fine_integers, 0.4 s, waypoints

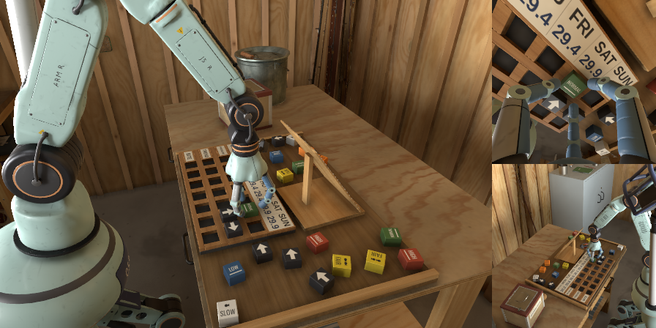R 361 -18 66, 1 0 -100, 25 -97 0, 49, tips 0 -32 147, 28 16 147, -28 16 147. Base. Camera 200 -645 586, 21 82 -53, 96 -27 -4
36069,-1771,6574,-31138,-4033,-85,4867,0,-3211,14656,2809,1608,14664,-2842,1584,14693,0,0,0

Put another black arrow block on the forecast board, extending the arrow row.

35349,-8837,9130,-31364,-1616,63,5173,0,-3411,14656,2909,1708,14664,-2942,1684,14693,-22,0,1
